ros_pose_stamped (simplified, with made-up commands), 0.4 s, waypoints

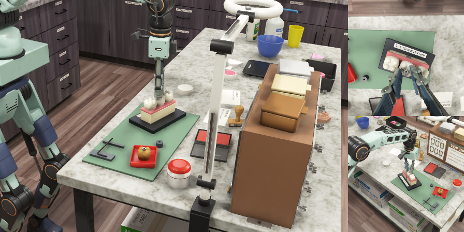R 659 10 120, 2 0 -100, -32 95 -1, 22. Base. Camera 1164 -1109 701, -33 81 -48, 92 40 5
pose: {position: {x: 0.6590, y: 0.0095, z: 0.1202}, orientation: {x: -0.162, y: 0.987, z: -0.002, w: 0.008}}
gripper: {position: 0.0220}
base: {forward: 0.0000, left: 0.0000, turn_left: 0.000}

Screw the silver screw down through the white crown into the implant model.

pose: {position: {x: 0.6588, y: 0.0096, z: 0.1204}, orientation: {x: -0.565, y: 0.825, z: -0.006, w: 0.005}}
base: {forward: -0.0002, left: 0.0000, turn_left: 0.000}
